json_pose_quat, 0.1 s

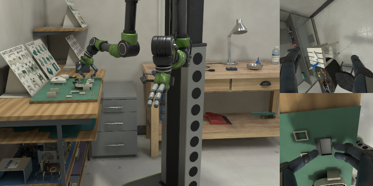R 214 -615 41, -2 1 -100, -90 43 2, 35, tips 0 -27 129, 12 25 131, -12 25 131. L 346 470 131, 43 40 -81, -60 -54 -59, 126, tips 0 75 145, 12 -74 147, -12 -74 147. Base. Camera 912 1348 474, -47 -84 -26, -87 49 -1
{"right": {"position": [0.214, -0.615, 0.041], "rotation": [0.005, 0.534, -0.845, -0.010], "gripper": 0.035, "thumb": [0.000, -0.027, 0.129], "index": [0.012, 0.025, 0.131], "middle": [-0.012, 0.025, 0.131]}, "left": {"position": [0.346, 0.470, 0.131], "rotation": [0.286, -0.869, 0.387, -0.121], "gripper": 0.126, "thumb": [0.000, 0.075, 0.145], "index": [0.012, -0.074, 0.147], "middle": [-0.012, -0.074, 0.147]}, "base": [0.000, 0.000, 0.000]}

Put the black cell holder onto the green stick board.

{"right": {"position": [0.214, -0.614, 0.038], "rotation": [0.007, 0.534, -0.845, -0.014], "thumb": [0.000, -0.026, 0.130], "index": [0.012, 0.024, 0.130], "middle": [-0.012, 0.024, 0.130]}}
